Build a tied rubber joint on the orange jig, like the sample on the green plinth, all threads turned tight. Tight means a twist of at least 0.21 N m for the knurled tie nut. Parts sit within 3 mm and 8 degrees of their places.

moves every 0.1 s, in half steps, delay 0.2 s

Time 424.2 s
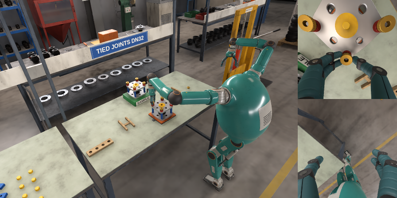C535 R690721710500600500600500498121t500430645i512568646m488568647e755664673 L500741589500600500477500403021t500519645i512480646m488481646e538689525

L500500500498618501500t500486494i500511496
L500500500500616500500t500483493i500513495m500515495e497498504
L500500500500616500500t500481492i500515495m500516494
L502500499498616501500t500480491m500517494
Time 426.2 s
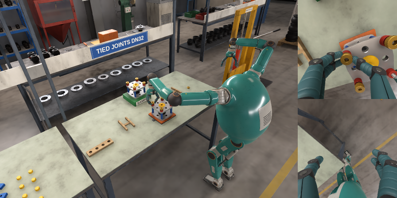C535 R690721710500600500600500498121t500430645i512568646m488568647e755664673 L500742589500600500599500516021t500519645i512481646m488482646e538692525

L499500498498608501500t500491497i500507498m500508498
L499500498500570500500t500490496m500509497
L500500500i500508498
L500500500500504500500
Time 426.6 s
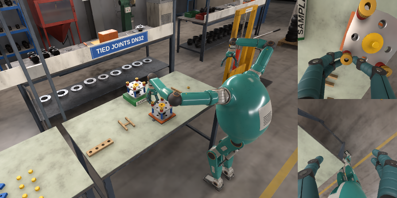C535 R690721710500600500600500498121t500430645i512568646m488568647e755664673 L500742589500600500578500438021t500519645i512480646m488482647e538691525

hold
Lt500492498i500506498m500507498
L502500499500502500500t500497499i500502499m500502499
L502500499500496500500t500501500i500499500m500499500
L500500500500454500500t500502500i500498500m500498500
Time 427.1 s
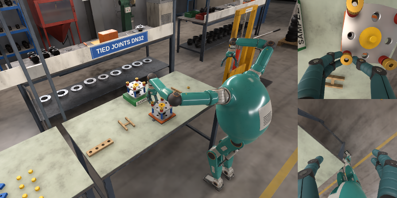C535 R690721710500600500600500498121t500430645i512568646m488568647e755664673 L500742589500600500571500429020t500519645i512481646m488482646e538692525

L501500502499410498500t500503500i500497500m500497500
L501500502499388498500t500503500i500497500m500497500
L501500502500384500500i500497500
L501500502500384500500t500502500i500499500m500497500
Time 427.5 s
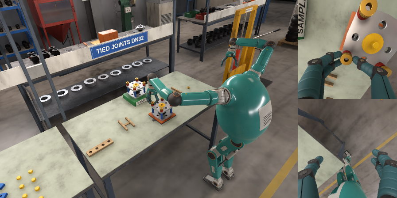C535 R690721710500600500600500498121t500430645i512568646m488568647e755664673 L500742589500600500590500456025t500521645i512478646m488479647e538692525

L499500503502384499500t500502500m500498500e502492499
L498500501502384499500t500502500
L498500501500384500500
L498502501500384500500i500499500
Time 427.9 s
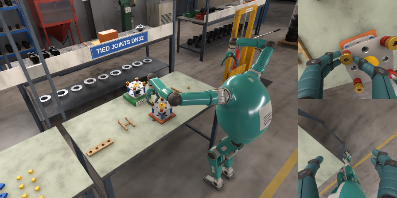C535 R690721710500600500600500498121t500430645i512568646m488568647e755664673 L500742589500600500592500539031t500524645i512476646m488476647e538691525

L498500501500384500500
L498498501502384499500
L500500500502384499500
L500500500500384500500t500501500
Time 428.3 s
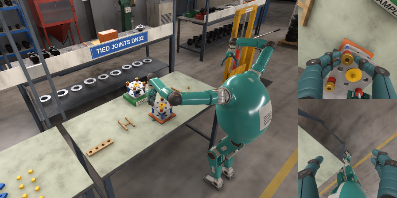C535 R690721710500600500600500498121t500430645i512568646m488568647e755664673 L500742589500600500531500595032t500525645i512476646m488476647e538691525

L498500501499384498500
L497500499499384498500
L499500498500384500500e500492500
L499500498500384500500
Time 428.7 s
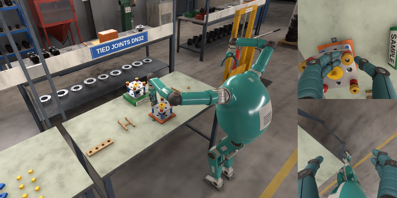C535 R690721710500600500600500498121t500430645i512568646m488568647e755664673 L500742589500600500448500585033t500526645i512475646m488476647e538691526

L499500498502384499500
L499500498502382499500
L501500497500384500500
L501500497499384498500
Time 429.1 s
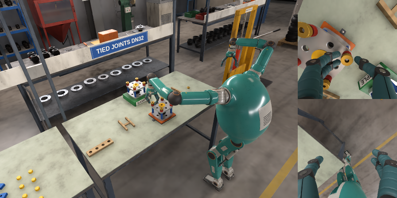C535 R690721710500600500600500498121t500430645i512568646m488568647e755664673 L499742589500600500401500516033t500526645i512475646m488476647e538690525

L502500499501384497500
L502500499502384499500
L502500499500384500500t500497500i500504500m500505500e502490495
L502500499500384500500t500489500i500511500m500510500
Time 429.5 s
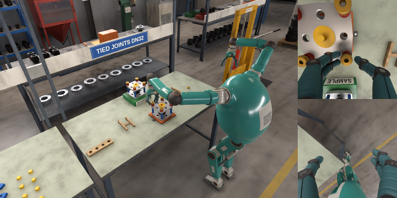C535 R690721710500600500600500498121t500430645i512568646m488568647e755664673 L500742589500600500424500435033t500526645i512475646m488476647e538690525

L500500500500392500500t500492498i500506498m500507498
L500500500499430498500t500499500i500502500m500501500
L500500500500478500500t500493497i500506498m500508497
L500500500500536500500t500480492i500516495m500518494
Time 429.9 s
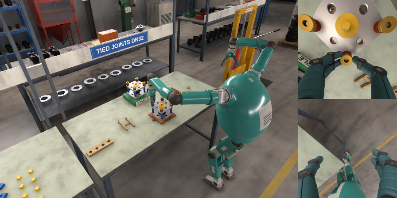C535 R690721710500600500600500498121t500430645i512568646m488568647e755664673 L500742589500600500497500400022t500520645i512481647m488480647e539689525

L499500498500582500500t500468483i500525489m500527488
L497500499500602500500t500468482i500526488m500528487
L498500501500606500500
L498500501500608500500i500525489
